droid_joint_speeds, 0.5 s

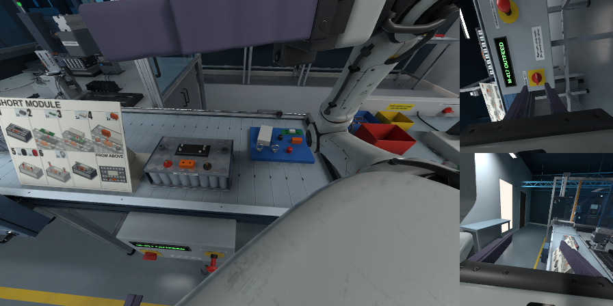R joints 55 42 10 143 -82 75 27, 319 -93 1312, 45 89 -8, 89 -46 -5, 128. L joints -6 34 -54 51 20 67 -83, 332 196 636, 76 -65 0, 0 -1 -100, 44. Torso joints 358. Base. Head -36 45. Camera 136 -48 1329, 57 -42 -71, -59 -81 0

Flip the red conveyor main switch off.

[0.00, 0.00, 0.00, 0.00, 0.00, 0.00, 0.00, 0.00, 0.14, -0.13, -0.01, -0.04, -0.04, -0.15, 0.02, 0.66, 0.000, 0.000, 0.000, 0.000, 0.00, 0.00]
